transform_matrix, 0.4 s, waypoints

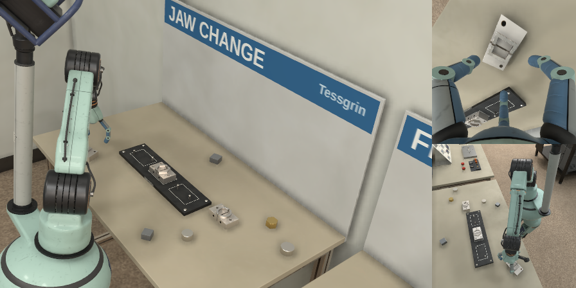R 267 500 75, 0 0 -100, 92 40 0, 93, tips 0 -54 146, 47 28 147, -47 27 146. Base. Camera -412 -1093 1128, 54 66 -53, 80 -60 7
matrix: -0.398 0.917 0.001 0.267 0.917 0.398 0.000 0.500 -0.001 0.001 -1.000 0.075; gripper: 0.093; thumb: 0.000 -0.054 0.146; index: 0.047 0.028 0.147; middle: -0.047 0.027 0.146
base: 0.000 0.000 0.000

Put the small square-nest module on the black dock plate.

matrix: -0.421 0.907 0.002 0.251 0.907 0.421 0.008 0.527 0.006 0.005 -1.000 0.059; gripper: 0.092; thumb: 0.000 -0.055 0.147; index: 0.047 0.027 0.147
